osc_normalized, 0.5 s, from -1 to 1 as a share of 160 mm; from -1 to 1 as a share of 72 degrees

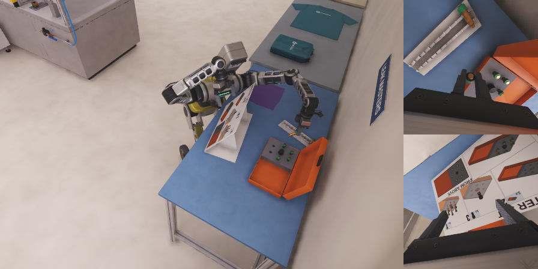R 292 -100 273, 40 16 -90, -37 93 0, 110. L 554 260 112, 14 -10 -99, 81 -56 17, 20. Base. Camera 1128 -705 1218, -55 30 -78, 42 90 6

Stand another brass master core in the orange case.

[0.000, 0.000, 0.000, 0.000, 0.000, 0.000, -1.00, 0.022, -0.461, 0.104, 0.233, -0.182, -0.335, 1.00, 0.000, 0.000, 0.000]
